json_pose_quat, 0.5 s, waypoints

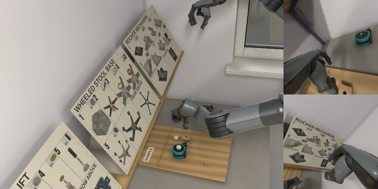R 584 -32 1379, 15 6 -99, 97 -19 14, 31, tips 17 23 123, 26 71 125, 6 70 124, -13 40 66. L 639 45 838, 0 -1 -100, -81 58 -1, 27, tips 17 -17 109, 27 -77 112, 6 -44 74, -13 -40 66. Base. Camera 73 1160 1956, 47 -66 -59, -85 -52 -10
{"right": {"position": [0.584, -0.032, 1.379], "rotation": [0.026, 0.769, 0.634, 0.078], "gripper": 0.031, "thumb": [0.017, 0.023, 0.123], "index": [0.026, 0.071, 0.125], "middle": [0.006, 0.070, 0.124], "ring": [-0.013, 0.040, 0.066]}, "left": {"position": [0.639, 0.045, 0.838], "rotation": [0.000, 0.458, -0.889, 0.003], "gripper": 0.027, "thumb": [0.017, -0.017, 0.109], "index": [0.027, -0.077, 0.112], "middle": [0.006, -0.044, 0.074], "ring": [-0.013, -0.040, 0.066]}, "base": [0.000, 0.000, 0.000]}

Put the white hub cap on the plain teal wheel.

{"right": {"position": [0.584, -0.033, 1.379], "gripper": 0.032, "ring": [-0.013, 0.041, 0.066]}, "left": {"position": [0.652, 0.099, 0.819], "rotation": [-0.002, 0.482, -0.876, 0.002], "gripper": 0.030, "thumb": [0.017, -0.014, 0.108], "index": [0.027, -0.079, 0.110], "middle": [0.006, -0.043, 0.075], "ring": [-0.013, -0.040, 0.067]}}
